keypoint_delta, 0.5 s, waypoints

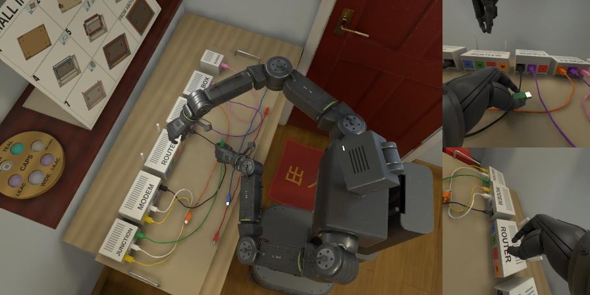R -123 1225 582, 0 100 -1, -88 -1 -47, 3, tips 13 28 105, 13 50 105, 5 37 62, -8 34 55, -18 33 50. L 43 1338 619, -6 68 73, 99 13 -4, 4, tips 13 -28 105, 13 -53 105, 6 -37 55, -8 -34 49, -18 -34 45. Base. Camera 1397, 3 91 41, 100 -3 0

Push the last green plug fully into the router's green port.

R500500500504501502496501498t500499500i500501500m500500500r500500500l500500500 L484447483478502496487508487t501487496i502513496m500500499r500499498l500499499 B500500500
